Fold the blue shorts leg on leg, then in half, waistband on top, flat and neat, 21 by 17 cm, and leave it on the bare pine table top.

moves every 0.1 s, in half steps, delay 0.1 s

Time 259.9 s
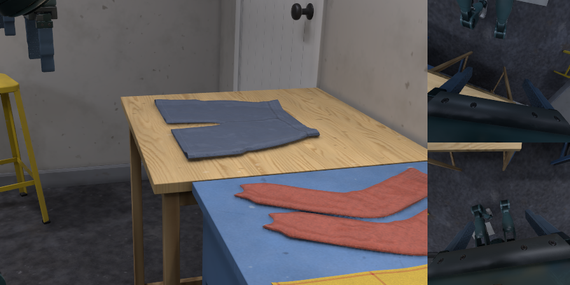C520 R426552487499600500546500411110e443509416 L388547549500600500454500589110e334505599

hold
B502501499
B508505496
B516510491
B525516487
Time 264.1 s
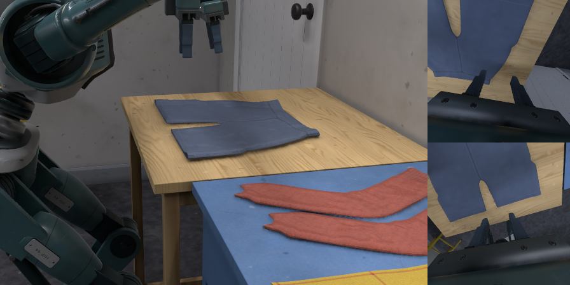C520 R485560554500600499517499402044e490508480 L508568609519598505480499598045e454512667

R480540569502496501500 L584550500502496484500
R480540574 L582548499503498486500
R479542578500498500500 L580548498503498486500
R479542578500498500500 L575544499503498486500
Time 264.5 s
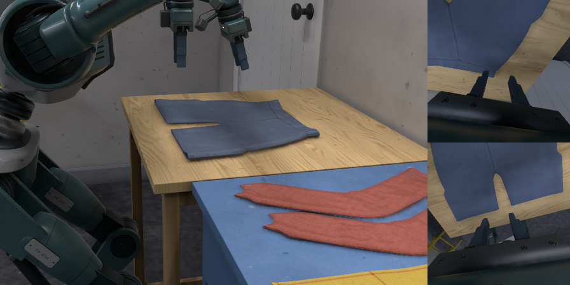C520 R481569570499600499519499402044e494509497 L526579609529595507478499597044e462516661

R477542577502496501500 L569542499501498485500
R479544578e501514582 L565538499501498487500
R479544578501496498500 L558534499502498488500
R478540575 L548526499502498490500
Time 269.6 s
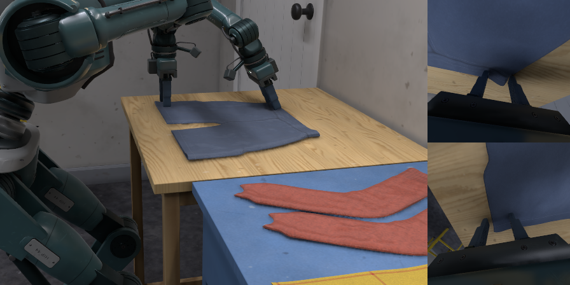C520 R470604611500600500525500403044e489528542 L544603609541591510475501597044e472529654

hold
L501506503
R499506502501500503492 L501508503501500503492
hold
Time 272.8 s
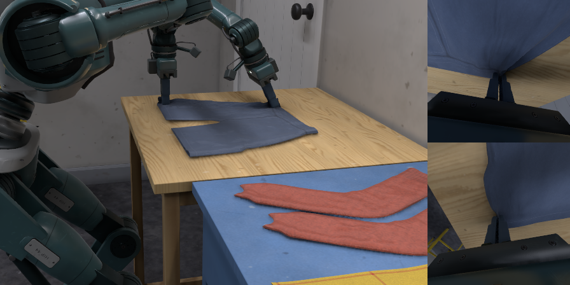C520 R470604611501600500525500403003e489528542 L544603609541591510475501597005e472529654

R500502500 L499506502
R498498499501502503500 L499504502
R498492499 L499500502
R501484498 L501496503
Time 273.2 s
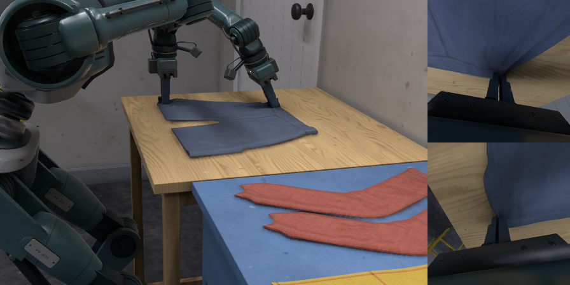C520 R470603611500600501525501403003e489528542 L544603609540591510475500597005e472529653

R501480498 L502492501
R499476497 L503486499
R500472496 L501484498
R502468494 L501484496
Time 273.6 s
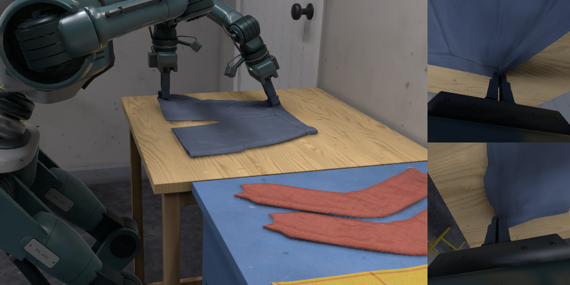C520 R470598610499600501525501403003e489525540 L544600609540591511475500597005e471528653

R503466493 L501484496
R502464490 L502480494
R502462488 L502478494
R504460484 L504478491
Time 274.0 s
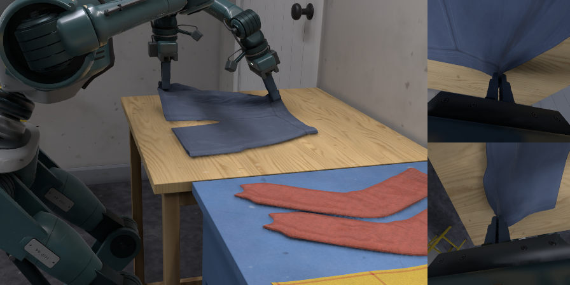C520 R471590608499600501525501403003e490521537 L544596608540591511475500597005e471526653

R505458481 L504478489
R507456477 L502478488
R508454473 L503476486
R510456469 L505476482
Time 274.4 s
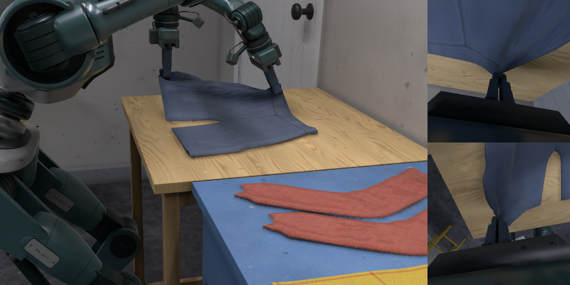C520 R472580604499600501524501403003e491516531 L545591605540591511475500597005e472524651

R509456465 L505476481
R511456461 L506476479
R513458456 L507478477
R514460452e503476452 L507480475
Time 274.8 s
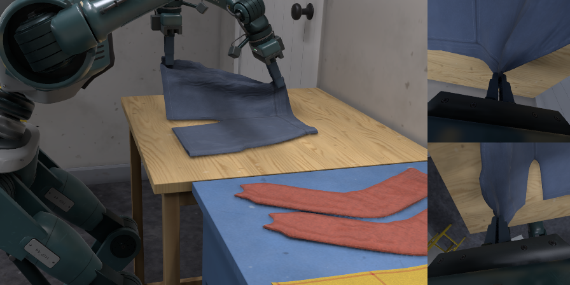C520 R474571595499600501525501403003e492512522 L546586601540591511475500597005e473522647

R516462448 L508480473
R514466446 L509480471501502498500
R516470442 L508484469
R517472438 L508486467
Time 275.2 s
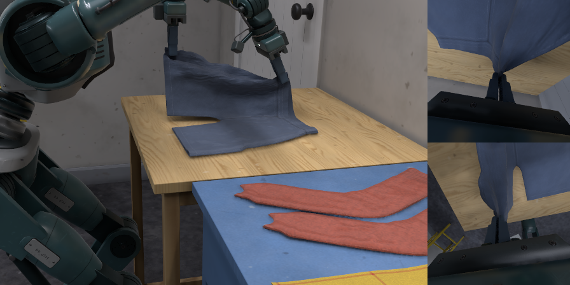C520 R478563584499600501525501403003e493508510 L548582595541591510476500597005e475520642

R519478434 L508488467
R519482432502500501500 L509490465502500501500
R519486432506500502500e497506419 L511492466
R519492432507500503500e495512412 L510496463
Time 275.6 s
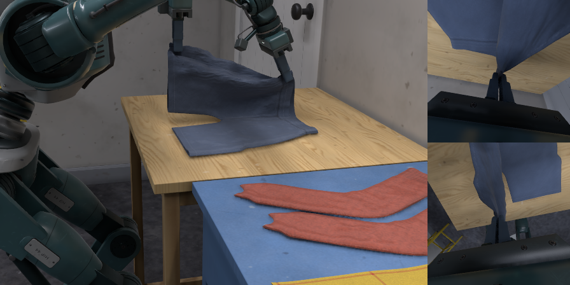C520 R482559569499600503525504403003e494509494 L550580587540591511475499597005e477520635

R518498432509500504500e491518411 L510498463502500501500
R518504432512500502500 L510500463503500499500
R519508432514500503500 L510504463504500500500
R519512434516500504500 L509508465
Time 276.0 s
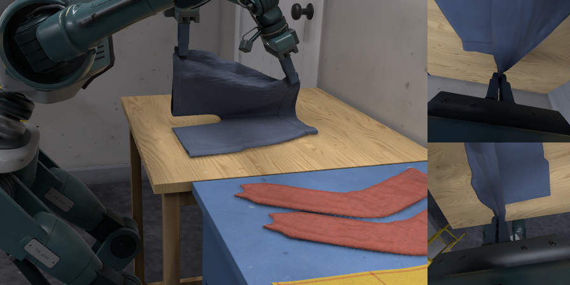C520 R485560555497599512524513404003e491515474 L552580579540591513475497597005e479521626

R518516436515500506500 L508510467504500501500
R517522438513500505500 L510510469
R516526442516500504500 L510512469504500500500
R514528446516500504500 L508514473
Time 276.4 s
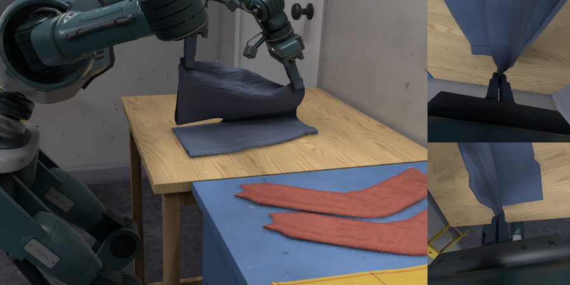C520 R489564541493597524524525406003e484525455 L554582572539591515475494597005e481524617

R514530447516500504500e452536436 L506516472504500501500
R513534454514500503500 L507518477504500501500
R512536457514500503500 L505520476
R511540461511500504500 L505520481503500499500
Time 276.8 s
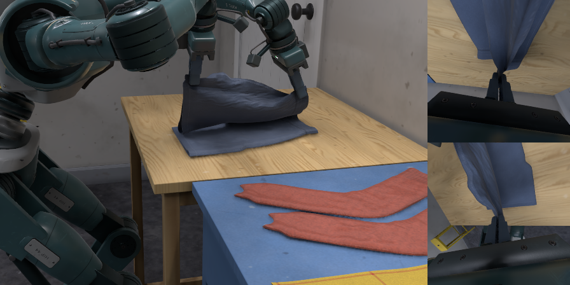C520 R492572531490593534523536410003e474534442 L556586567538591518475492596005e482527610

R509540465509500504500 L505518482
R508538469510500502500 L504520484502500501500
R508538473508500501500 L504520484
R507538477507500503500 L504520489502502501500
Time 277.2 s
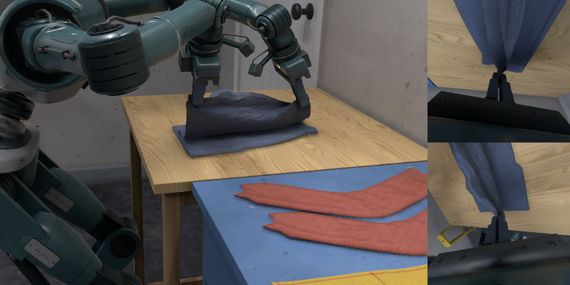C520 R493580524489590541522543412003e466540436 L556590563538591519475491596005e482531605

R505538481506500502500 L504518491
R505536482504500501500 L503518493503500499500
R503532486504500501500 L503516493
R502530490 L502516494
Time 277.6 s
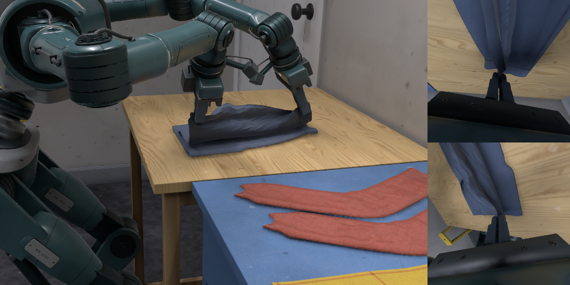C520 R494588521487589545522546414003e461543433 L557594562539590520475489596005e482534601

R502528490 L501516496
R503524493 L501514496
R502520494502500501500 L501510496
R501518498 L501508498
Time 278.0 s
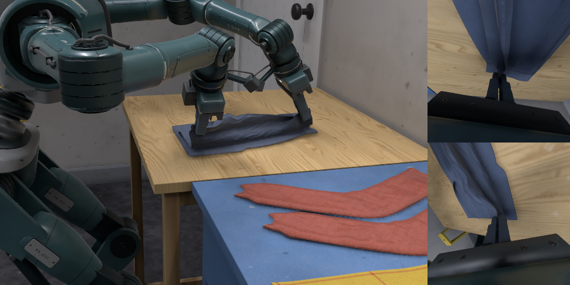C520 R495593519487588545522547414003e460544432 L557597561539590520475489596005e482536600

R499514497 L500508500
R499510497 L500506500
hold
R500502500
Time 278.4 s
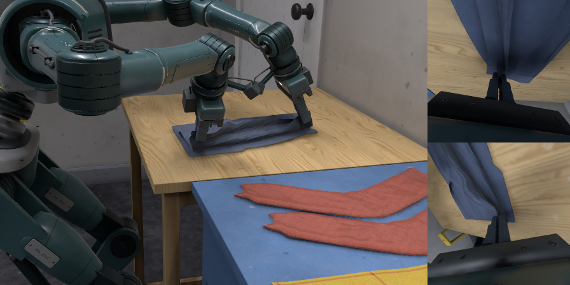C520 R495595519487588546522547415003e459545432 L557598560539590520475489596005e482536600

hold
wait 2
R499498502499500497500
R499494502 L499500502
R499490504499500497500 L499496504
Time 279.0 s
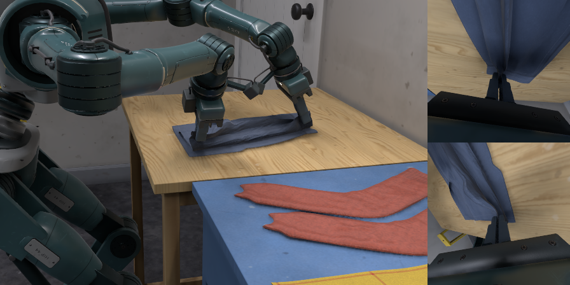C520 R495595519488589545522546414003e460545432 L557598561539590520475489596005e482536600

R498486506496500499500 L499494504
R497480507494500498500 L499492504
R498476510494500498500 L500492506497500501500
R497472514494500500500 L499490508
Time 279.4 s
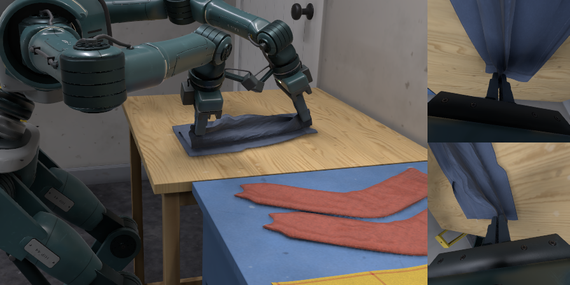C520 R494591521490590542523543413003e462543433 L557597562538590519475490596005e482535602

R496470516494500500500 L496490509
R494468517492500499500e524480516 L496488509
R494466521491500496500 L498486510498500499500
R493464523490500498500 L498486512
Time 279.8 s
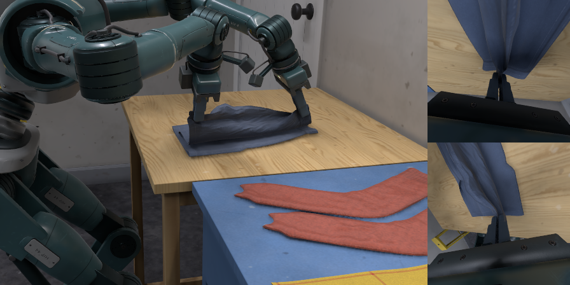C520 R493584524491593536523537410003e467540437 L556594563538591518475491597005e482533605

R493462525490500498500 L497486514498500499500
R491462529488500498500 L496486516498500499500
R490462531486500497500 L495484518
R491462535486500497500 L495484518498500499500
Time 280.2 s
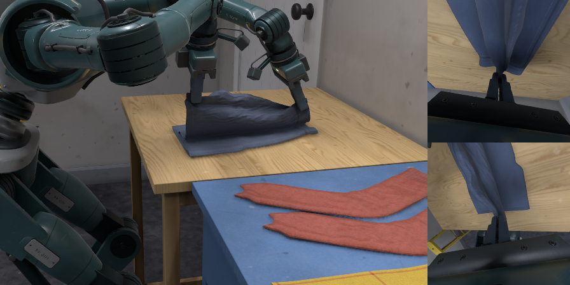C520 R492576530493596528524528407003e476534444 L556591567539591517475493597005e482530610

R489460539486500497500 L495482518
R489460541486500497500 L494484521498500499500
R488462543486500497500 L494484521
R485468544488500498500e532454562 L494484521498500499500
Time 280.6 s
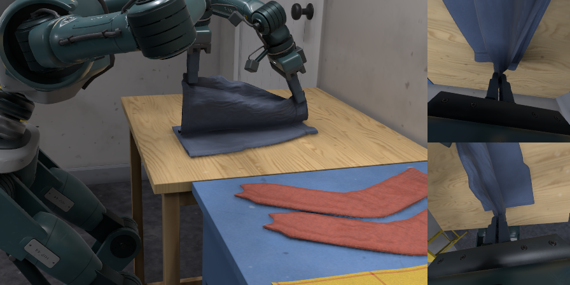C520 R489568539496598517524518405003e485526456 L554587571540591515475494597005e482527616

R487472544488500498500 L494486521497500501500
R487478544488500498500 L494490521
R488484543490500498500 L496494522498500499500
R489486541493500497500 L495494519
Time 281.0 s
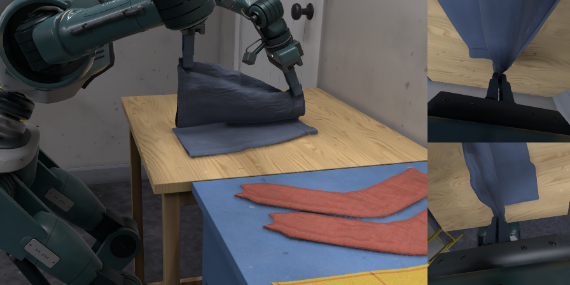C520 R487563547497600509524510404003e489519466 L553585575539591514475496597005e481525620

R489488539493500497500 L495494519498500499500
R488490536493500497500 L495496518496500499500
R488492536494500500500 L496496516e495492519
R490494532496500500500 L496496516e494490515
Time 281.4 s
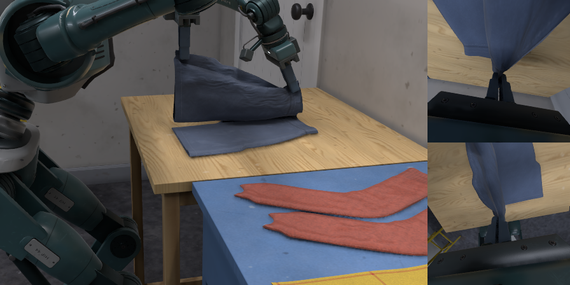C520 R485560556499600503525503403003e493514480 L552584579540591512475498597005e480523627

R491496529496500499500 L497498514498500499500e495490513
R493498523496500499500 L498498512e497496514
R495498519 L496500509
R497498514498500499500 L498502506
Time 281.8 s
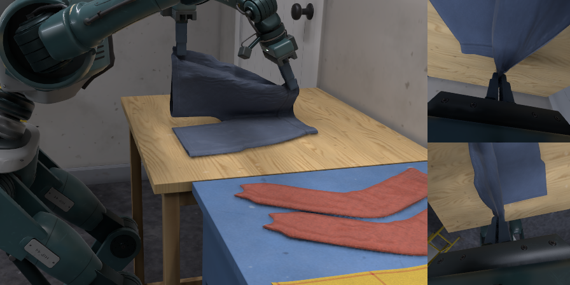C520 R483560562500600501525501403003e494511487 L551583582541591511475499597005e479522630

R499498508 L499500502
R499500504
hold
hold
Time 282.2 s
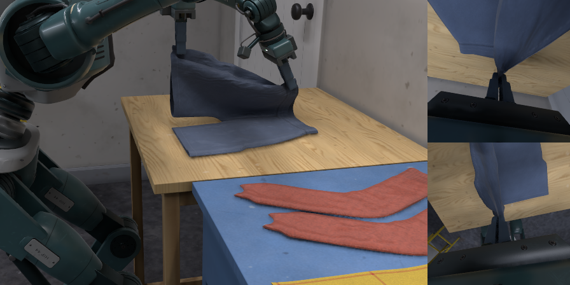C520 R483560563500600500524500403003e494511489 L551583582541591511475499597005e479522630

hold
hold
hold
hold
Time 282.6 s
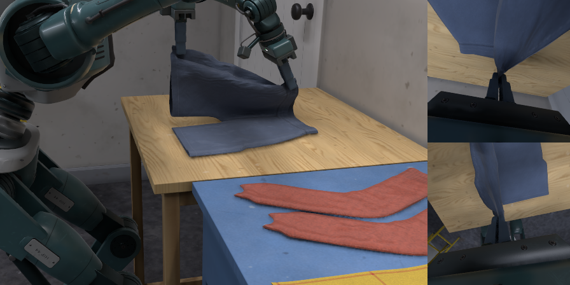C520 R483560563500600500525500403003e494511489 L551583582541591511475499597005e479522630

hold
hold
hold
hold
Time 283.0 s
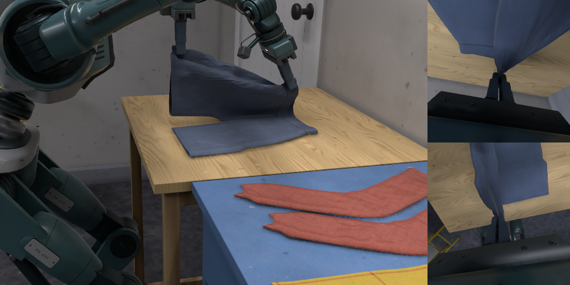C520 R483560563500600500525500403003e494511489 L551583582541591511475499597005e479522630

hold
hold
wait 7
R501500498497498501500 L502500501498500499500
R501502496 L500502500
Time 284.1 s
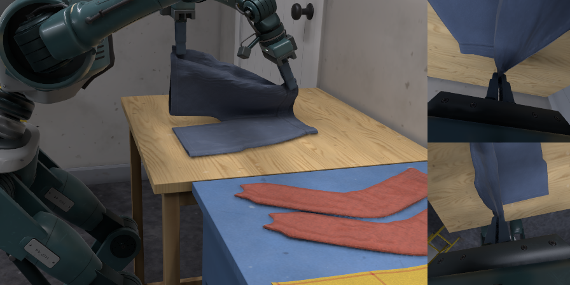C520 R483560563500600500525500403003e494511489 L551583582541591511475499597005e479522630

R502504494 L501502498
R502506490e497498486 L502502494
R503508486502500501500 L503504493
R504510484504500501500 L502506490
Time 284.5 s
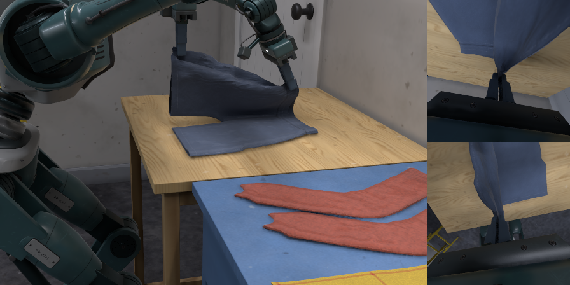C520 R483561561500600500525500403003e494511487 L551584581541591510475500597005e479522630

R505514482504500501500 L504506489
R504516478504500501500 L504506489502500501500
R505518476504500501500 L504508489
R507520475506500500500 L502510488502500501500
